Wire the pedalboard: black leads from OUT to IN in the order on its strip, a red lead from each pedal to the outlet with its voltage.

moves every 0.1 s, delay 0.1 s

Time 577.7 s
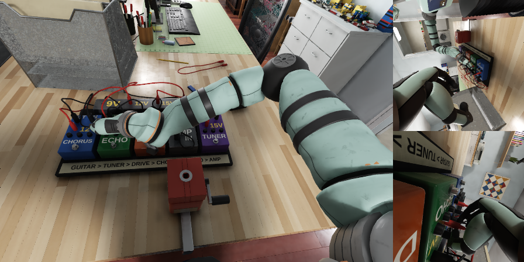C550 R442603334462554576408487463010t513523590i515554591m506538554e546549322 L361548271492564576401501489020t513483591i514438592m505463562e376528175 E476538

R502498499i500500501m500500505
R503496497m500500504
R503494495m500499503e499494500
R505488493e500489500
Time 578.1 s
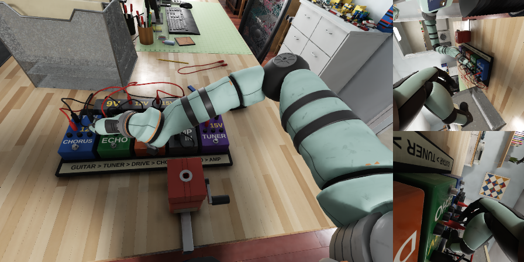C550 R443602334462554576408487463012t514522590i514557592m506537561e546549322 L361548271492564576401501489020t513483591i514438592m505463562e376528175 E476538

R506481491m500500501e503485500
R505473492e504479499
R504467493e503474497
R504464493e504472496
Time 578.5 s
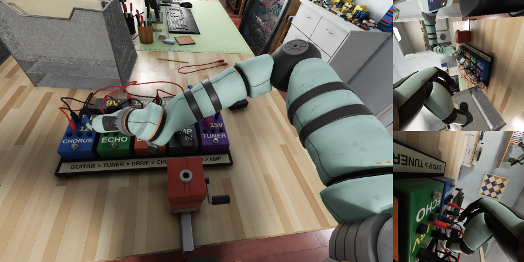C550 R444593330462554575408487463011t514522590i514556592m506537562e548538321 L361548271492564576401501489020t513483591i514438592m505463562e376528174 E476538

R506464490e505472495
R509468486e507475495
R510472482e507479495
R509481484e504486496
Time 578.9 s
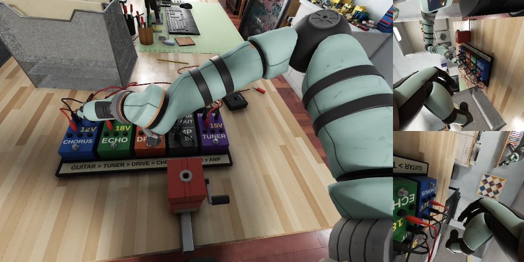C550 R446580326462553576408487463011t514522590i514556592m506537562e550529319 L361548271492564576401501489020t513483591i514438592m505463562e376528175 E476538

R507488488e501492497
R504494494e501496499
hold
hold
